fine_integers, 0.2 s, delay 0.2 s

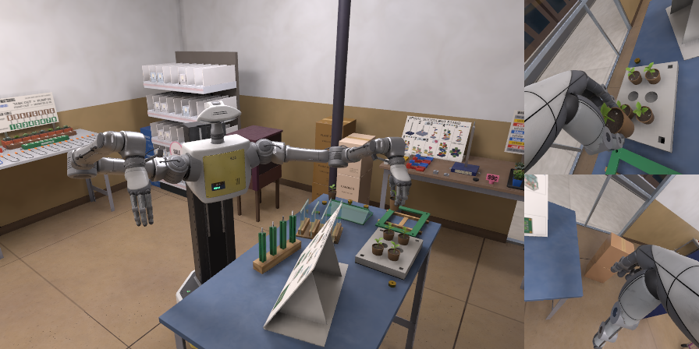R 521 -454 323, 0 0 -100, 98 -20 0, 104, tips 9 -10 133, 25 112 135, 6 113 135, -11 113 131. L 708 520 189, 0 0 -100, -91 42 0, 36, tips 14 -23 134, 26 -75 135, 7 -74 135, -11 -47 60. Base. Camera 1591 -632 851, -81 46 -37, 50 86 -2
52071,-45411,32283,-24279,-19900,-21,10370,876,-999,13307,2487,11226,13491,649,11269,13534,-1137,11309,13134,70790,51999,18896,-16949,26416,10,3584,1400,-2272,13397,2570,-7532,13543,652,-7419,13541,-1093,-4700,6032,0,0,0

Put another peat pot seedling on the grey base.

52062,-45392,32297,-24272,-19895,-33,10370,877,-993,13308,2491,11221,13493,655,11266,13535,-1140,11305,13136,72350,48868,19622,-17724,25932,15,2083,1451,-3772,13097,2464,-6766,13342,640,-6656,13311,-1092,-4707,6034,-1,-1,0
